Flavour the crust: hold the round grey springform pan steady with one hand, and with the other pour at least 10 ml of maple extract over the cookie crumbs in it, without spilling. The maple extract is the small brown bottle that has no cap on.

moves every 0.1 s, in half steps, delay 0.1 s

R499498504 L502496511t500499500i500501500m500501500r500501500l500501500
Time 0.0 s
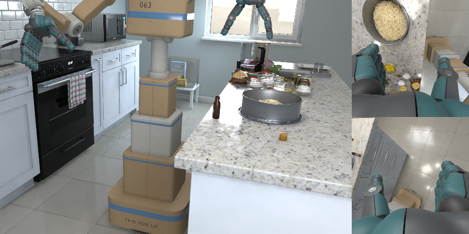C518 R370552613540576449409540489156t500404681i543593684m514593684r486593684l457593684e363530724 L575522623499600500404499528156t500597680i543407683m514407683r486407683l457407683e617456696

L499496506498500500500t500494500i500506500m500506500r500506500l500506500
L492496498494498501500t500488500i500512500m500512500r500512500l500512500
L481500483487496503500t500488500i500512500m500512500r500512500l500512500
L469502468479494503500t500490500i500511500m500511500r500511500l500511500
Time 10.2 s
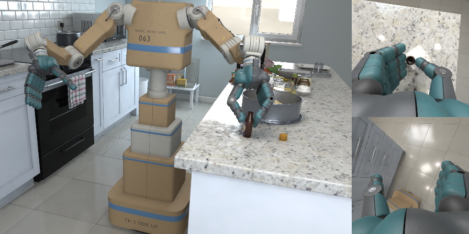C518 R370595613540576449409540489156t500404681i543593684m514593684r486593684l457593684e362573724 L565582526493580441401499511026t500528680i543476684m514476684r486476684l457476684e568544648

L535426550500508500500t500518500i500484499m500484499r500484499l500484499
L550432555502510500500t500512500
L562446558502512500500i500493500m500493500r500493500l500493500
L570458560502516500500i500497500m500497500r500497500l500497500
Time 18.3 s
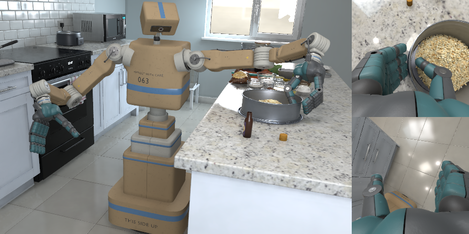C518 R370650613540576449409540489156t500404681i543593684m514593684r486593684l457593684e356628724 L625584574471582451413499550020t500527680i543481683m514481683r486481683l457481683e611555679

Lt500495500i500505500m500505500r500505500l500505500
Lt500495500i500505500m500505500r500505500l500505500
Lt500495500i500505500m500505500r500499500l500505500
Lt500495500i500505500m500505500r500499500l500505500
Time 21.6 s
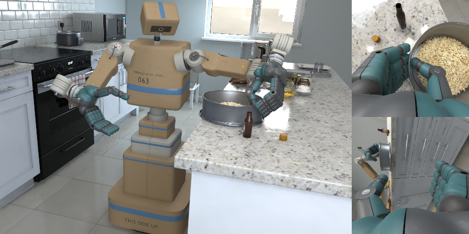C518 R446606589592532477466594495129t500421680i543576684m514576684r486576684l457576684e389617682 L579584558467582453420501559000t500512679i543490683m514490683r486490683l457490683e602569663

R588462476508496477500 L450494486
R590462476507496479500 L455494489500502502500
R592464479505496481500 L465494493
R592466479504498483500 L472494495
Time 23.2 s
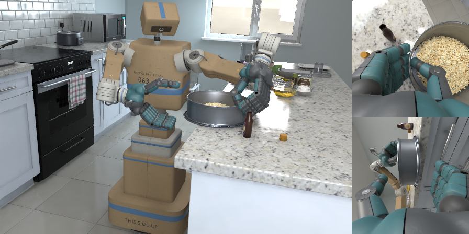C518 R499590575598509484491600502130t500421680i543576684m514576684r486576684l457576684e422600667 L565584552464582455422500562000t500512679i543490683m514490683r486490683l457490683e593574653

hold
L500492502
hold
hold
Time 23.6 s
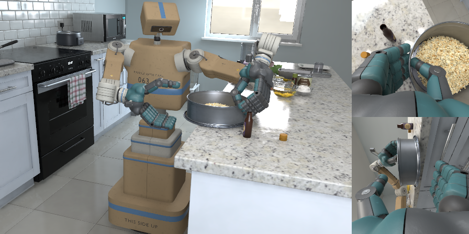C518 R499590575598509484491600502130t500421680i543576684m514576684r486576684l457576684e422600667 L566584552464582455422500562000t500512679i543490683m514490683r486490683l457490683e593574653

hold
Ll500510495
hold
Rt500501500
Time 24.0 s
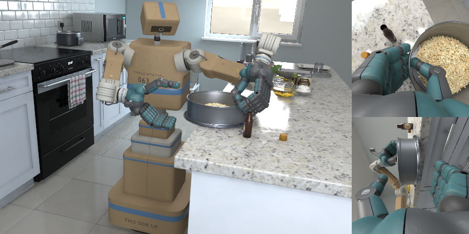C518 R499590575598509484491600502130t500421680i543576684m514576684r486576684l457576684e422600667 L566584552464582455422500562000t500512679i543490683m514490683r486490683l457490683e593574652

R504494507t500507500i500494500m500494500r500494500l500494500
R510494509t500512500i500489500m500489500r500489500l500489500
R520496509t500512500i500489500m500489500r500489500l500489500
R531496508t500512500i500489500m500489500r500489500l500489500
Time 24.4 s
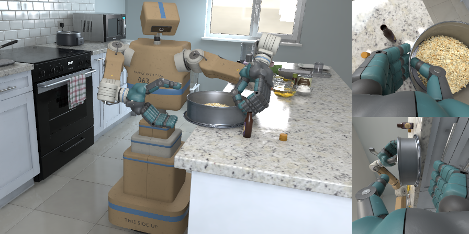C518 R500590575598509484491600502116t500427680i543569684m514569684r486569684l457569684e423600667 L566584552464582455422500562000t500512679i543490683m514490683r486490683l457490683e593574652

R535496507t500512500i500489500m500489500r500489500l500489500
R535496507500498498500t500512500i500489500m500489500r500489500l500489500
R530496505t500512500i500489500m500489500r500489500l500489500
R521496505t500512500i500488500m500488500r500488500l500488500
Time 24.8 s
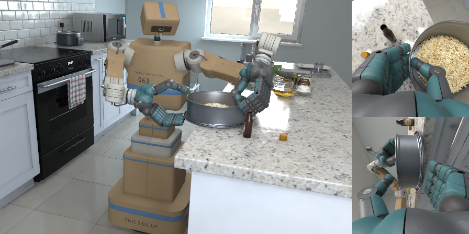C518 R508591575599508486492600502091t500439680i543556684m514556684r486556684l457556684e427598667 L566584552464582455422500562000t500512679i543490683m514490683r486490683l457490683e593574652

R513498507t500502500i500499500m500499500r500499500l500499500
R508496508t500507500i500498500m500498500r500498500l500498500
Rt500513498i500496499m500496499r500496499l500496499 Lt500486493l500508497
Rt500521497i500491499m500491499r500491499l500491499
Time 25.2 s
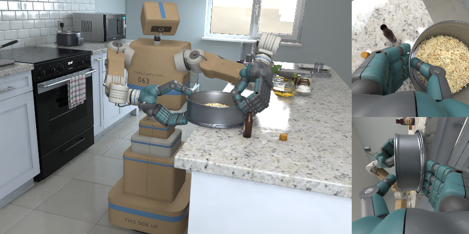C518 R512591574599508485492600502078t500447680i543551684m514551684r486551684l457551684e430595666 L566584552464582455422500562000t500512679i543490683m514490683r486490683l457490683e593574652

Rm500491499r500491499l500491499
Rt500518497i500490499m500490499r500490499l500490499
Rt500514498i500491499m500491499r500491499l500491499 Lt500487494i500507498m500506498r500506498l500507498
L501494504t500494498i500503499m500503499r500503499l500503499
Ri500492500 Lt500501500i500499500m500499500r500499500l500499500
Rt500514499m500492500r500492500l500492500
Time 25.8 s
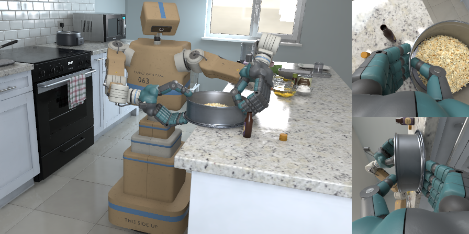C518 R512591574599509485491600502073t500450680i543549683m514549683r486549683l457549683e430595666 L566584552464582455422500562000t500514680i543490683m514490683r486490683l457490683e593574652

Lt500501500i500498500m500498500r500498500l500498500
Lt500501500i500498500m500498500r500498500l500498500
Lt500503500i500496500m500496500r500496500l500496500
Lt500511500i500490500m500490500r500488500l500490500
R500494510499500498500 Lt500517500i500487500m500487500r500486500l500487500
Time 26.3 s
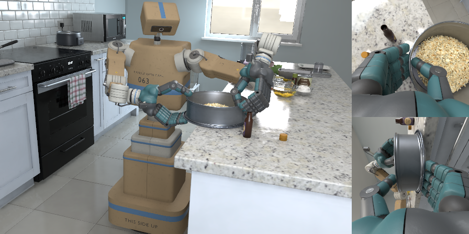C518 R512591574598509485491600502074t500449680i543548684m514548684r486548684l457548684e430595666 L566584552464582455422500562003t500516680i543487683m514487683r486487683l457487683e593574652

Lt500520500i500482500m500482500r500482500l500482500
Lt500521500i500481500m500481500r500481500l500481500
Lt500521500i500480500m500480500r500480500l500480500
Lt500521500i500481500m500481500r500481500l500481500
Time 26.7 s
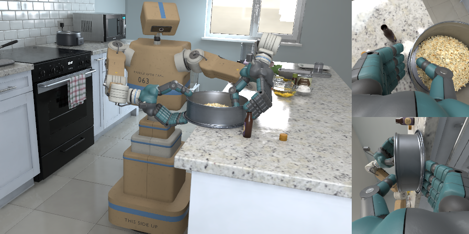C518 R512591574598509485491600501074t500449680i543548684m514548684r486548684l457548684e430595666 L566584552464582455422500562038t500533680i543469684m514469684r486469684l457469684e593574652

Lt500515500
hold
hold
hold
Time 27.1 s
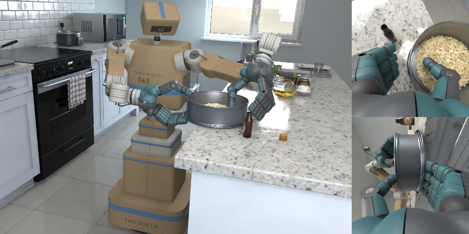C518 R512591574598509485491600501074t500449680i543548684m514548684r486548684l457548684e430595666 L566584552464582455422500562074t500551680i543451684m514451684r486451684l457451684e593574652

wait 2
L499492506
L500486508
L503470511
L507454512
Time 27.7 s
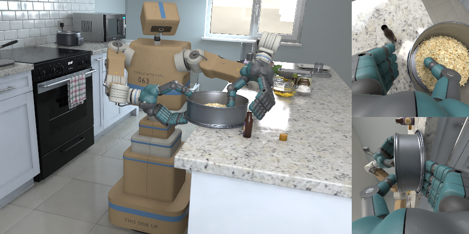C518 R512591574598509485491600501074t500449680i543548684m514548684r486548684l457548684e430595666 L566582553464582455422500562077t500553680i543450684m514450684r486450684l457450684e593574652

L509436506498494500500
L507424498498486500500
L501434480498476500500
L495456460498468500500
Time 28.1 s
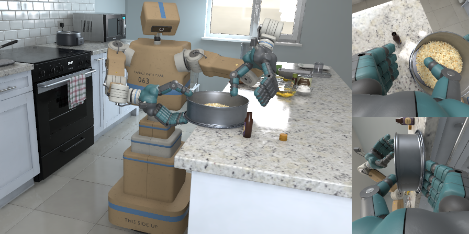C518 R512591574598509485491600501074t500449680i543548684m514548684r486548684l457548684e430595666 L568570553466581453419500558077t500553680i543450684m514450684r486450684l457450684e590567650

L490482448498464501500
L486500447498462501500
L487514452496464499500
L489524458496470499500
